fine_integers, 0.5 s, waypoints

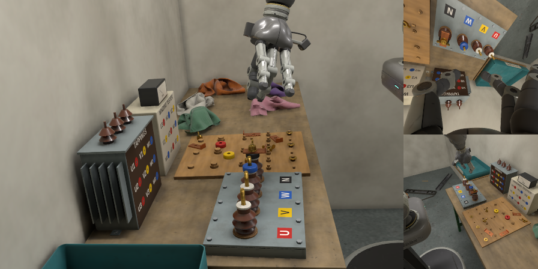R 547 276 304, 29 29 -91, -30 93 20, 45, tips 0 -35 176, 30 124 157, 0 33 178, -30 124 157. Camera 546 1253 573, 14 -93 -35, -99 -11 -10
54720,27596,30365,-3846,27558,3581,4524,0,-3517,17558,3034,12449,15723,0,3337,17772,-3034,12427,15675

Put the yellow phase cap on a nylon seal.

52231,26184,29171,3339,29399,3293,4552,0,-3528,17550,3034,12446,15738,0,3293,17763,-3034,12434,15666
